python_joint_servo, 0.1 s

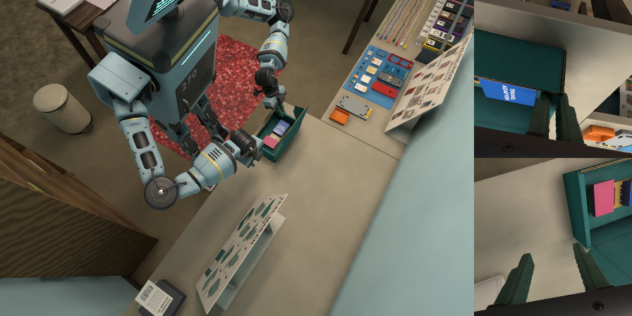R joints 82 42 -88 115 68 -69 81, 417 -120 132, 16 25 -96, 10 96 26, 51. L joints 64 47 -91 123 22 -74 80, 402 175 58, 52 -5 -85, 10 99 0, 9. Torso joints 506. Base. Camera 586 -521 1120, -22 34 -92, 87 50 -3
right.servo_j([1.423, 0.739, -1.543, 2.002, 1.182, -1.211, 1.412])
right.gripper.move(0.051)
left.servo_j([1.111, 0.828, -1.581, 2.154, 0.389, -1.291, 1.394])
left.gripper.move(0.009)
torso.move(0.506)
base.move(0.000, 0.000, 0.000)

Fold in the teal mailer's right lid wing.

right.servo_j([1.396, 0.785, -1.475, 1.797, 1.430, -1.108, 1.091])
left.servo_j([1.110, 0.828, -1.580, 2.154, 0.388, -1.291, 1.396])
left.gripper.move(0.000)
